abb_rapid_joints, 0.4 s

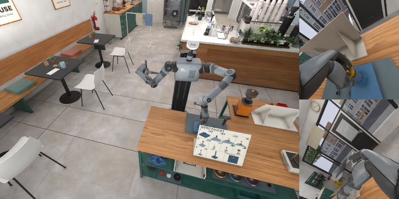R joints 4 31 57 119 -86 81 -118, 418 -365 515, 42 91 1, 90 -42 -10, 96, tips 17 -13 122, 29 106 123, 6 107 125, -18 107 121. L joints 96 58 -109 97 -120 52 -90, 596 149 139, 0 0 -100, -97 -23 0, 36, tips 16 -20 124, 26 -73 125, 6 -72 125, -14 -42 57. Torso joints 680. Base. Camera 1649 -282 1315, -74 -8 -67, -11 99 0
T_ROB_R: MoveAbsJ [4.2,30.8,56.8,118.9,-86.0,80.7,-117.9], vmax, fine, tool0;
T_ROB_R: g_MoveTo 96.0;
T_ROB_R: Set_thumb [16.8,-12.7,121.9];
T_ROB_R: Set_index [29.1,106.0,123.5];
T_ROB_R: Set_middle [5.6,107.0,124.6];
T_ROB_R: Set_ring [-18.0,106.8,121.1];
T_ROB_L: MoveAbsJ [96.2,57.8,-108.9,97.4,-119.8,52.0,-90.0], vmax, fine, tool0;
T_ROB_L: g_MoveTo 35.6;
T_ROB_L: Set_thumb [16.0,-20.4,123.6];
T_ROB_L: Set_index [25.9,-73.5,124.8];
T_ROB_L: Set_middle [5.6,-71.6,125.2];
T_ROB_L: Set_ring [-13.5,-42.3,56.7];
Set_torso [680.2];
Set_base [0.0,0.0,0.0];

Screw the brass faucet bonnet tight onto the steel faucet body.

T_ROB_R: MoveAbsJ [4.2,30.9,56.9,118.9,-86.0,80.8,-117.8], vmax, fine, tool0;
T_ROB_L: MoveAbsJ [94.3,42.3,-104.9,80.2,-106.5,82.6,-55.5], vmax, fine, tool0;
T_ROB_L: g_MoveTo 40.9;
T_ROB_L: Set_thumb [17.0,-18.4,123.6];
T_ROB_L: Set_index [25.8,-75.1,124.8];
T_ROB_L: Set_middle [5.6,-75.6,124.9];
T_ROB_L: Set_ring [-13.3,-39.9,65.8];
